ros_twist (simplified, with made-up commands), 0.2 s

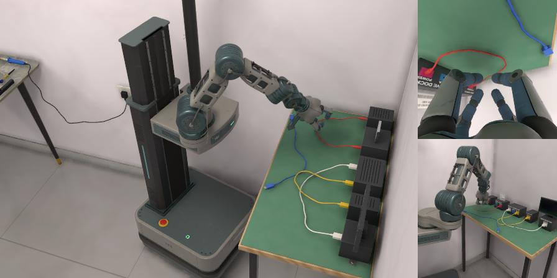R 495 264 98, 22 63 -75, -49 73 47, 32, tips 0 -26 158, 26 0 158, 0 26 157, -26 0 157. Camera 1088 -1202 1401, -47 58 -67, 81 59 -6

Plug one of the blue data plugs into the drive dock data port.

twist: {linear: {x: -0.177, y: 0.029, z: -0.004}, angular: {x: 0.11, y: -0.03, z: 1.07}}
gripper: {position: 0.033}
thumb: {thumb_x: 0.000, thumb_y: 0.000, thumb_z: 0.000}
index: {index_x: 0.000, index_y: 0.000, index_z: 0.000}
middle: {middle_x: 0.000, middle_y: 0.000, middle_z: 0.000}
ring: {ring_x: 0.000, ring_y: 0.000, ring_z: 0.000}
